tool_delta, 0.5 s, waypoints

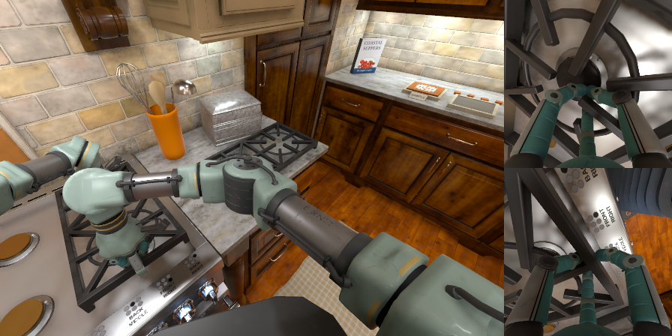R -276 517 228, 4 99 -11, -29 -10 -95, 10, tips 0 -13 145, 17 11 144, -6 3 146. L -498 563 475, -23 96 17, 95 19 24, 0, tips 0 5 144, 7 -6 146, -7 -6 146. Base. Head -14 41. Camera 589, 0 66 75, 100 0 0

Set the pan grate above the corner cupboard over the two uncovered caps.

R497500493500499499505t500521487i472482482m527485475 L506500498501500500534t500525501i514493501m486493501 B500500500
